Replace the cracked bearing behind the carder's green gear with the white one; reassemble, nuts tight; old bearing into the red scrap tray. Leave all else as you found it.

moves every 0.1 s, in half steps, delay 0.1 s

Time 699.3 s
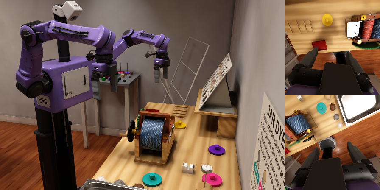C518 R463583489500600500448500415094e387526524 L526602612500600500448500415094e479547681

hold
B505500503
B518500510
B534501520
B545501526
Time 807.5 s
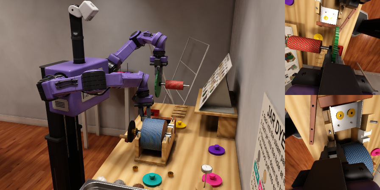C518 R504643561512599490596486474027e451571499 L522599607500600500404500527012e491550685

R500502502
R501502504504500499500
R501502504509500498500
R501504502513500497500
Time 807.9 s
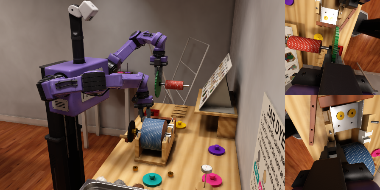C518 R504644561512599491596486474027e451572498 L522599607500600500404500527012e491550685

R504504499e493520480
R507504498506500499500
R505504497504498509500
R502502499506498518500
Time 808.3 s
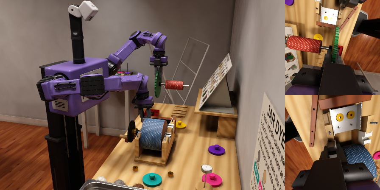C518 R504644561513599497595486473027e449575495 L522599607500600500404500527012e491550685

R500502498505500520500
R499506498504500517500
hold
R498502500501500504500
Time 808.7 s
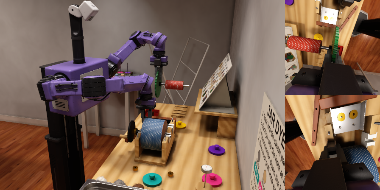C518 R504645561502600500596498474027e451576496 L522599607500600500404500527012e491550685

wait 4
R499500498
hold
hold
R499514498
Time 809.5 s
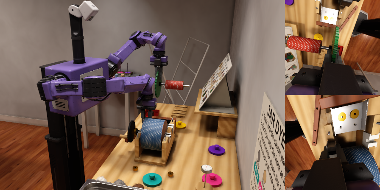C518 R504645561500600501596500474027e451577497 L522599607500600500404500527012e491550685

R499526498
R499534498
R499530498e502520499
R497524497e502518499
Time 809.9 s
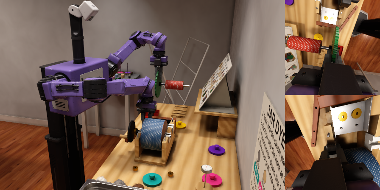C518 R504650561500600501596500474027e451578497 L522599607500600500404500527012e491550685

R497514497
R499506496
hold
hold
R499500498
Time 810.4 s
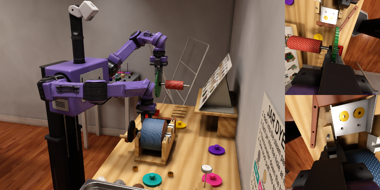C518 R504652561500600501596500474027e452581497 L522599607500600500404500527012e491550685

hold
hold
hold
R499500498500500500511
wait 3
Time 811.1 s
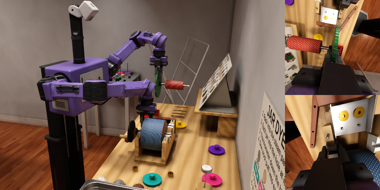C518 R504652561500600501596500474038e452581497 L522599607500600500404500527012e491550685

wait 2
R498470500 L491506487
R497440497 L481516475
R493402486500502500500e482450489 L460532461
R484384471500504500500e470440480 L442540451
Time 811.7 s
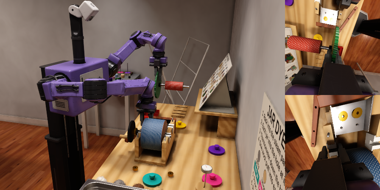C518 R504648561500600501596500473038e451578496 L521600605500600500404500527012e491550684

R470384439500512500500e447438456 L426548441499500496500
R453402406500522500500e424444434 L420552431
R440428382500534500500e405458419 L419552420497500495500
R435450371500542502497e394470418 L423550413497498495500
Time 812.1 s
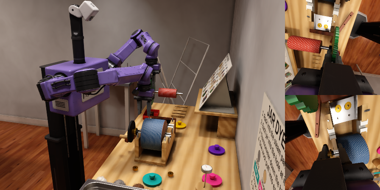C518 R500629552501600501594500467038e442568489 L510609596502600500404502527012e493547678

R433464370500550502500e389482425 L433544405498498493500
R435472371500552502500e387492433 L445540398498500493500
R433472370500550502500e382496442 L466538395
R434470368500546502500e380504450 L484540397497500495500
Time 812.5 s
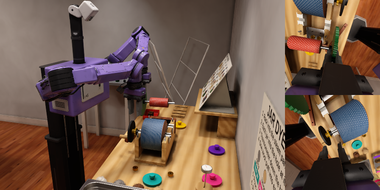C518 R489621529501600501582499443035e423564476 L498618580504600499404504527012e496541661

R435464371500536502500e386510460 L501548420
R440460382500524502500e399518469 L510556445
R453462408499514504500 L511550472
R466470436 L507540489
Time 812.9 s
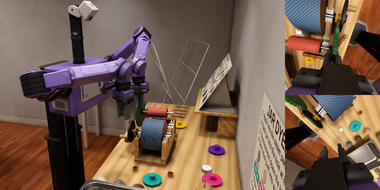C518 R477615507501600501567500425035e402565468 L496626564505600499404506527012e499542644

R482480465498504501500 L504520501
L501508502
hold
R498500500
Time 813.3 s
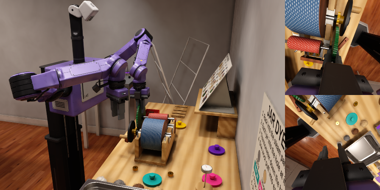C518 R473611498501600501564500423035e396566467 L497632563505600498404506527012e500544641

L500496500
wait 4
R500500502 L502496500
hold
hold
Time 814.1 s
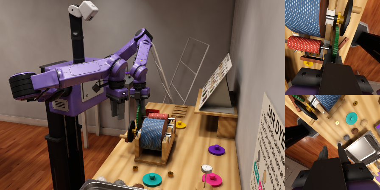C518 R473611498500600500564500423035e396566467 L497632563505600498404506527012e500544641

hold
L500506500
L502514499499498496500
L500516500
L500512500
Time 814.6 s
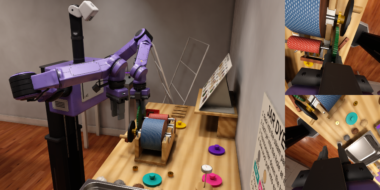C518 R473611499500600500564500423035e396566467 L497633563506600498404506527012e500544641

L496504501
L493500502500500500500
L496500501501500504500
L500502500502500507500
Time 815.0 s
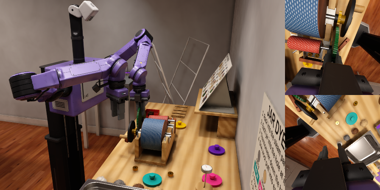C518 R473611499500600500564500423035e396566467 L497635563506600498404506526012e501544640

L502508499502500507500
L504512501501500504500
L502514500e513516499
L502510500e511514499
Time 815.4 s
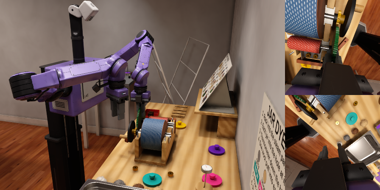C518 R473611499500600500564500423035e396566467 L497637563501600500403501526012e502546639

Le504508499
hold
hold
hold
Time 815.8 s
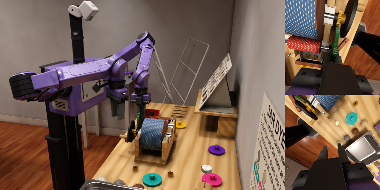C518 R473611499500600500564500423035e396566467 L497639563501600500403501526012e503548639

L500506500
L502512500
L500514500500500500500
L500510500500500502512
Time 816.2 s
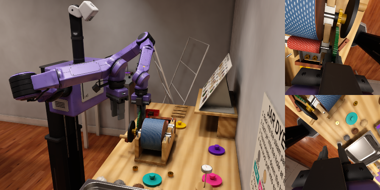C518 R473611499500600500564500423035e396566467 L497641563501600500404501526012e504549639

hold
hold
hold
hold
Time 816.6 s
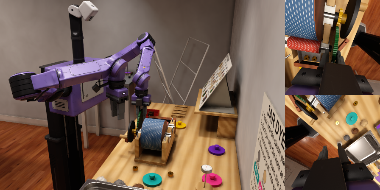C518 R473611499500600500564500423035e396566467 L497641563500600499404500526024e504549639

hold
hold
hold
L500474500
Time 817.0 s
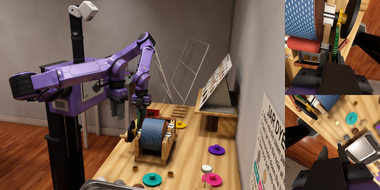C518 R473611499500600500564500423035e396566467 L497641563500600499404500526024e504549639

L500448500
L500420500
L500412502
L503422511
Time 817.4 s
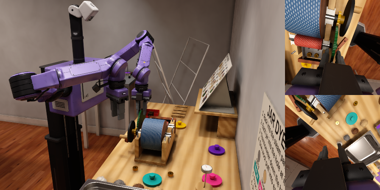C518 R473611499500600500564500423035e396566467 L498632563500600499404500526024e502546641

L512446526498502500500e493490544
L527488556493504502500e509514574
L542522582489508503500e519540608
L548550598480516507500e521570639
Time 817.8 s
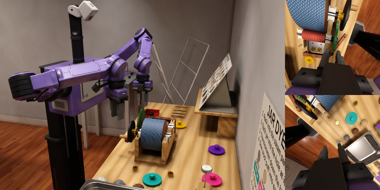C518 R473611498500600500564500423035e396566467 L501625571499600496404501528024e501546654

L547560600470522511503e515598656
L541566594463528516500e501622663
L536564587458532519500
L533566582458532521500
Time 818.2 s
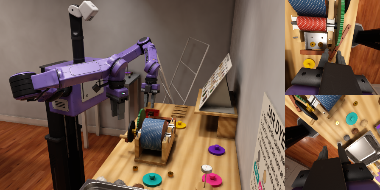C518 R473611499500600500564500423035e396566467 L509634586490597479409500541027e503559675

L535566583459532523503
L534572587464530522500
L536576589468528521500
L534580587475520517500
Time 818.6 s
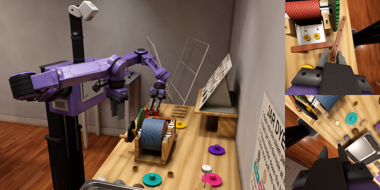C518 R473611499500600500564500423035e396566467 L515646601471587460418500558030e496580696

L531580576483514510500
L518570552490508506500
L507552529
L501530511
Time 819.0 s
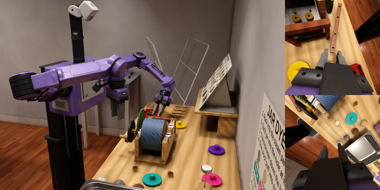C518 R473611499500600500564500423035e396566467 L520660613462580454423501564030e492588701

hold
hold
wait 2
L500500500
hold
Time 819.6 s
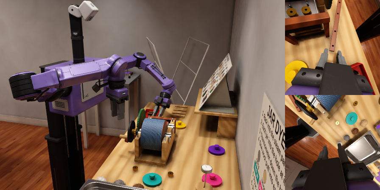C518 R473611499500600500564500423035e396566467 L520662614462580454424501564030e492588701

hold
L490518489
L482534481
L479542476501500502500
L482536479
L489522487
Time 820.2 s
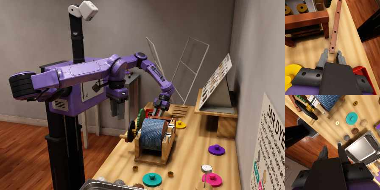C518 R473611499500600500564500423035e396566467 L517667611461580454424500564030e495588699

hold
hold
L500500500
L500500500498500500470
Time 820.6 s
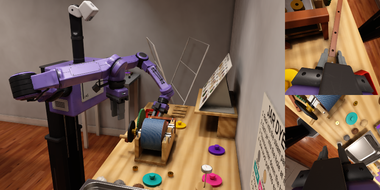C518 R473611499500600500564500423035e396566467 L516670610461580454424499564030e496588697

hold
hold
hold
hold
hold
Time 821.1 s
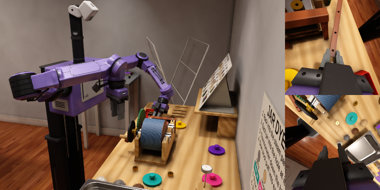C518 R473611499500600500564500423035e396566467 L516670610461580454424500564019e496588697

L500474500
L500444500
L500402498
L500374500
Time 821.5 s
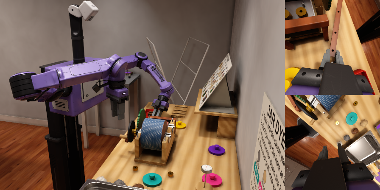C518 R473611499500600500564500423035e396566467 L516664610461580454423500564019e495587699

L500356498
L503352497500496502500
L511350490500492502500
L518354484500486502500
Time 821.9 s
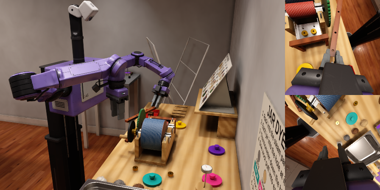C518 R473611499500600500564500423035e396566467 L517639609462580453422500563019e490586703

L528358472500478502500
L539366460497472503500e520462478
L552382441497468503500
L565406421495466503500
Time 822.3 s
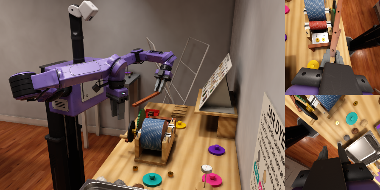C518 R473611499500600500564500423035e396566467 L522615604468579448415500552019e490581701

L574440401496466501500
L576474385496468501500
L566512376496474499500
L553540377496480499500
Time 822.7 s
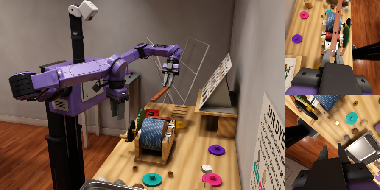C518 R473611499500600500564500423035e396566467 L534605587478578442406499534019e498570690

L533552393
L519556416498492500500
L506564450e524516463
L501578478
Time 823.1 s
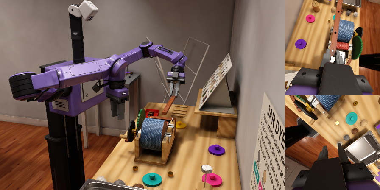C518 R473611498500600500564500423035e396566467 L540615568482578440404499527019e507566673

L499596494
L500604500
L500592502
L500566500
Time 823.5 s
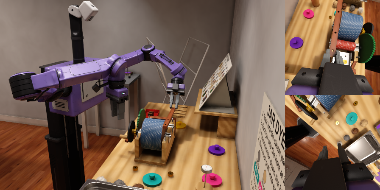C518 R473611499500600500564500423035e396566467 L540630567482577439404499527019e509571672

L498536500
L498516501
hold
hold
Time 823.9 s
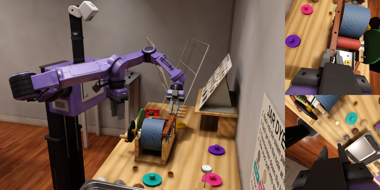C518 R473611499500600500564500423035e396566467 L540637567483577439404499527019e510574672

hold
hold
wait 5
L500502500499500498500
L501506502
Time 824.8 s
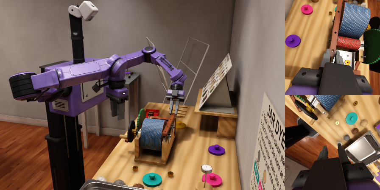C518 R473611499500600500564500423035e396566467 L540637567483577439404499527019e510574672

L501508502
L500510502
L500510500
L500508500
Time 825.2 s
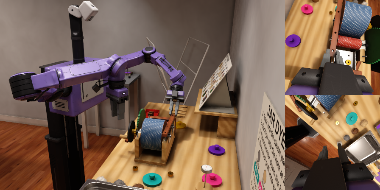C518 R473611499500600500564500423035e396566467 L540638567483577439404501527019e510574672

L500506500
hold
hold
hold
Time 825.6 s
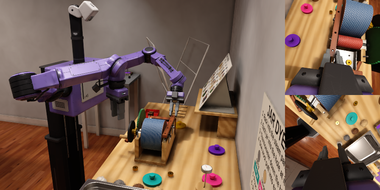C518 R473611499500600500564500423035e396566467 L540639567483577439404501527019e511575672

L500500500502502500500
L500500500504504499500
hold
L498500500504502499500
L500500500502498499500
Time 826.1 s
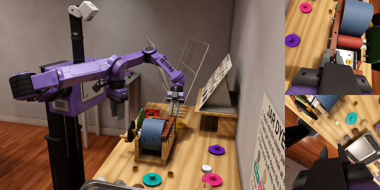C518 R473611499500600500564500423035e396566467 L540639567483578440404500528019e511574671

hold
L500500500502496499500
L498500500
L498500500502496500500
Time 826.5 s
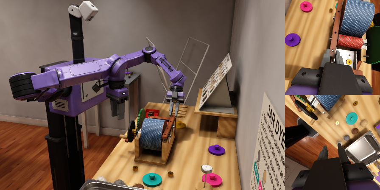C518 R473611499500600500564500423035e396566467 L540639567484579441404501527019e511573671

hold
L502502500
L502506500
L502512500500500500500
